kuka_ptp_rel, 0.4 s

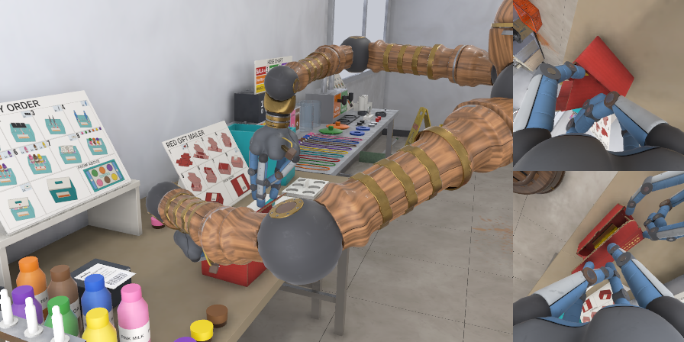R joints 20 94 -96 106 86 -83 89, 620 46 974, 11 -1 -99, 99 -5 11, 0, tips 0 27 160, 32 6 190, -1 36 190, -30 3 189. L joints 56 70 -98 88 114 -62 -72, 695 160 851, -4 -73 -68, 3 68 -73, 0, tips 0 -35 116, 47 0 180, 0 6 140, -46 0 179. Torso joints 300. Base. Camera 160 1099 1377, 41 -87 -29, -90 -43 0

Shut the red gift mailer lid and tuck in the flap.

R: PTP_REL {A1 -0.25, A2 -2.79, A3 -4.73, A4 4.68, A5 -5.70, A6 2.82, A7 5.84}
R: SET_ring({ring_x -2.1, ring_y 0.4, ring_z 1.5})
L: PTP_REL {A1 1.05, A2 2.58, A3 0.40, A4 0.83, A5 0.36, A6 -0.71, A7 3.84}
L: SET_index({index_x -0.5, index_y -4.4, index_z -1.0})
L: SET_ring({ring_x 0.6, ring_y -4.3, ring_z -1.0})
SET_torso({t1 1.4})
